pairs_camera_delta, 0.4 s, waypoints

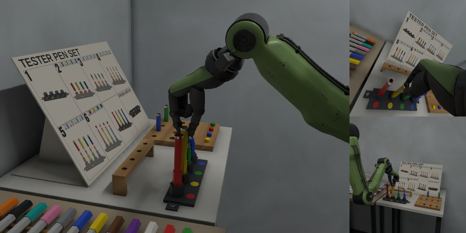R 22 26 647, -4 95 32, -83 -21 51, 0, tips 12 36 125, 16 57 126, 7 44 72, -10 41 64. Camera 1208, 3 -95 -31

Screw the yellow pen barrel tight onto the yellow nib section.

position x=+1 y=-1 z=+0 rotation rx=+0.0 ry=+0.0 rz=+0.0 grip=+9 thumb thumb_x=+4 thumb_y=-6 thumb_z=+0 index index_x=-1 index_y=+6 index_z=+0 ring ring_x=+0 ring_y=+0 ring_z=+0
